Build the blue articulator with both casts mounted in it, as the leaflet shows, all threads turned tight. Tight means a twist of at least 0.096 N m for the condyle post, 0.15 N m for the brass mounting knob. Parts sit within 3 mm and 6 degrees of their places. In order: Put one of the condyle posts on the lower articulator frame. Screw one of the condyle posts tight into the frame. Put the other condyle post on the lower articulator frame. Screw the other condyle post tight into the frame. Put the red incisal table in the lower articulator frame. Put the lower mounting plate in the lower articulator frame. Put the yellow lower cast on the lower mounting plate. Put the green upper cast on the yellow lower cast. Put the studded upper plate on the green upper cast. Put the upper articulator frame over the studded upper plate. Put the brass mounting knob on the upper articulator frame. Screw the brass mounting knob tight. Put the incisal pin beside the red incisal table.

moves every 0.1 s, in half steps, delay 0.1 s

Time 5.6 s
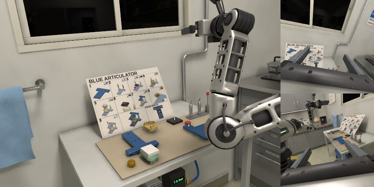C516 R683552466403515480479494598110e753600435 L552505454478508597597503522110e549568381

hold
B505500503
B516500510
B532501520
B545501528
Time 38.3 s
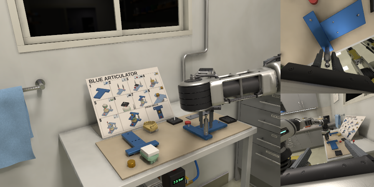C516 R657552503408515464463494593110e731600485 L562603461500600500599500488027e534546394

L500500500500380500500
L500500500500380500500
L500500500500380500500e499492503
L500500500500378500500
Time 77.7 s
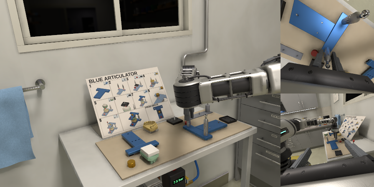C516 R657552503408515464463494593110e731601485 L550603485499600501445500417027e534550415

L500502500499380498500
L501500502502378499500
L501500502502378499500
L498500501500380500500
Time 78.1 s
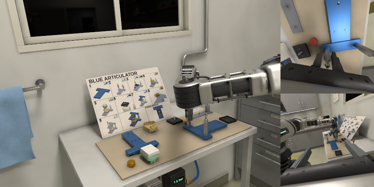C516 R657552503408515464463494593110e731601485 L550603485500600501530501405027e534551415

L498500501500380500500
L499500503500380500500
L500500500502380499500e500496500
L500500500502380499500
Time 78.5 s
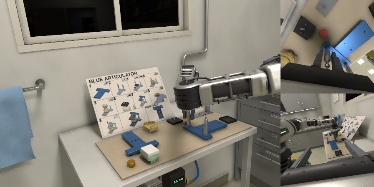C516 R657552503408515464463494593110e731600485 L550603486500600500593500463027e534552415

L499500498500378500500
L497500499500378500500
L498500501500380500500
L500500500500380500500
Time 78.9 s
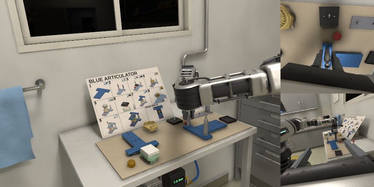C516 R657552503408515464463494593110e731600485 L549603486500600500587500550027e534552415

L499500498500380500500
L499500498500380500500
L499500498500380500500
L500500500503380501500e499496498
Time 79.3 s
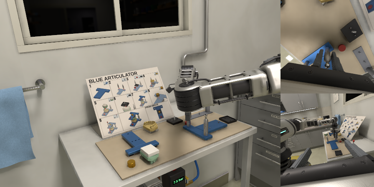C516 R657552503408515464463494593110e731600485 L549603485500600500527500596027e534553415

L502500499501380502500
L499498498500378500500
L500500500502378499500
L500500500502388499473
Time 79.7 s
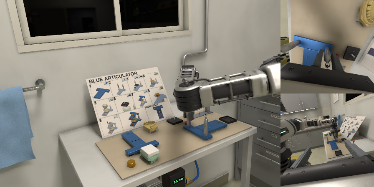C516 R657552503408515464463494593110e731600485 L549603485499600501433499574027e534554414

L502500499500430500500
L500500500500474500500
hold
L500500500500508500500
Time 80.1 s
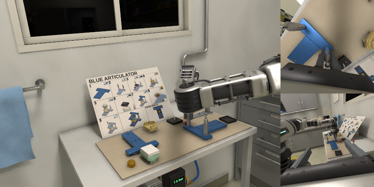C516 R657552503408515464463494593110e731600485 L549603485499600501413499550017e535554414

L500500500500548500500
L500502500500592500500
L500502500498614501500
L498502501498616501500
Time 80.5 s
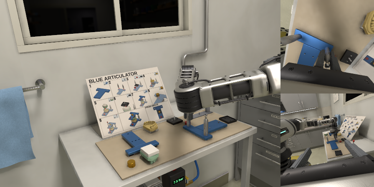C516 R657552503408515464463494593110e731600485 L549603485500600501453499588017e535554415

L498502501498618501500
L500502500498618501500
L501502502500618500500e498490501
L501502502500618500500
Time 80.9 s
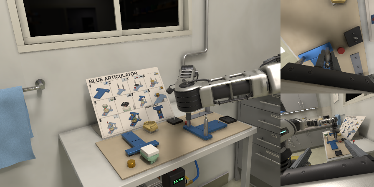C516 R657552503408515464463494593110e731600485 L549603485500600500537500593017e534553415

L501502502499618503500
L501502502501618502500
L501502502500618500500
L501502502500618500500
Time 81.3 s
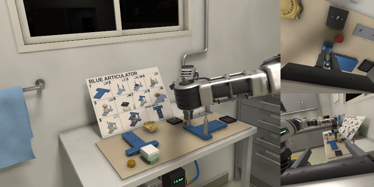C516 R657552503408515464463494593110e731600485 L549603486500600500595500532017e534552415

L501502502501618502500
L503502501501618502500
L502502499500618500500
L502502499500618500500
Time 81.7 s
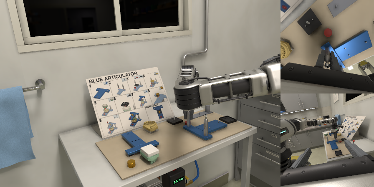C516 R657552503408515464463494593110e731600485 L550603486500600500585500448017e534552415

L502502499501618502500
L502502499501618502500e499490503
L502502499499618503500
L502502499499618503500
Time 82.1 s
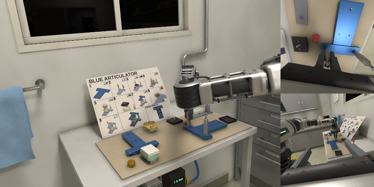C516 R657552503408515464463494593110e731601485 L550603485500600500515500401017e534551415

L502502499501618502500
L500502500500618500500
L499502498498618501500
L499502498501618502500
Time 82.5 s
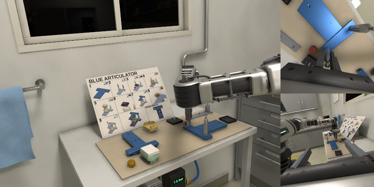C516 R657552503408515464463494593110e731601485 L550603485500600500434500425017e534550415

L499502498501618502500
L500502500499612503500
L500502500499584503500
L500502500500552500510
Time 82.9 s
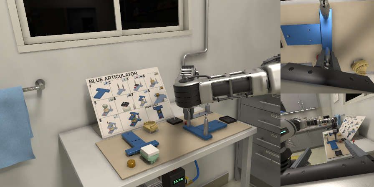C516 R657552503408515464463494593110e731601485 L550603485500600500400500492017e534550414

L500502500500526500500
hold
hold
hold
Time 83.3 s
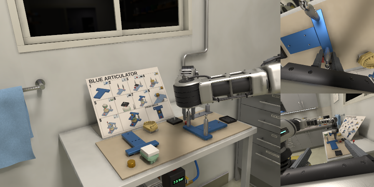C516 R657552503408515464463494593110e731601485 L550604485500600500400500504027e534550414

hold
L500498500501450502500
L500500500500400500500e499496498
L502500499500382500500
L501500502500380500500
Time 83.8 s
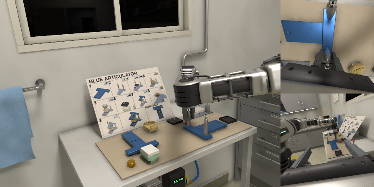C516 R657552503408515464463494593110e731601485 L550604485500600500409500458027e534550414

L503500501502380499500
L501500502502378499500
L498500501500378500500
L500502500500380500500
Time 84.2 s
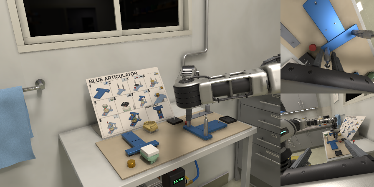C516 R657552503408515464463494593110e731601485 L550603485499600501475500403027e534551415

L501500502502380499500
L499498503502380499500
L498500501500380500500e500496504
L500502500500380500500
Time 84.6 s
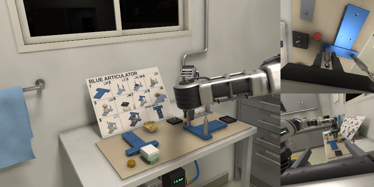C516 R657552503408515464463494593110e731601485 L550603486500600500560501420027e534552415

L498500501502378499500
L498500501502378499500
L498500501500380500500
L500500500500380500500
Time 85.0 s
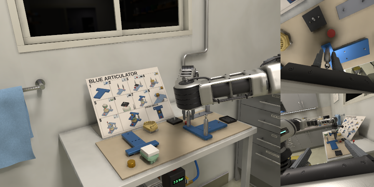C516 R657552503408515464463494593110e731601485 L549604486500600500600500507027e534552415

L499500498500380500500
L499500498500380500500
L499500498500380500500
L500500500500380500500e499498498
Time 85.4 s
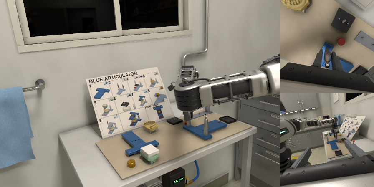C516 R657552503408515464463494593110e731601485 L549604485500600500557500582027e534553415

L500500500500380500500
L499500498503378501500
L499500498502378499500
L499500498500380500500
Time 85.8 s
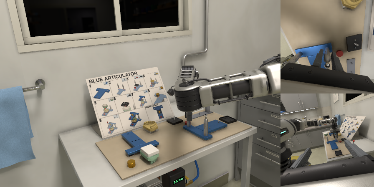C516 R657552503408515464463494593110e731601485 L549604485500600501472499596027e534554414

L500500500500380500500
L502500499500388500473
L502500499500428500500
hold
